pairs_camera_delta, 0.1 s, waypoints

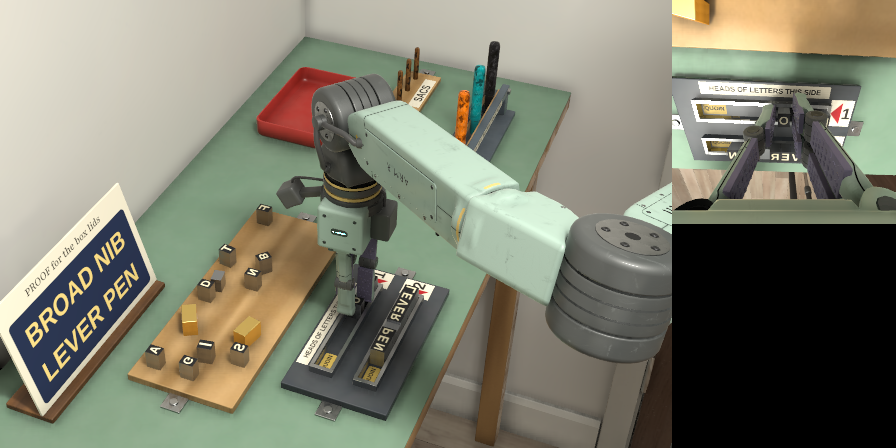R 17 80 1260, -1 79 62, 35 -58 74, 18. Base. Camera 1685, 1 -79 -62

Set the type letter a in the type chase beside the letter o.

position x=+0 y=-6 z=-5 grip=+1
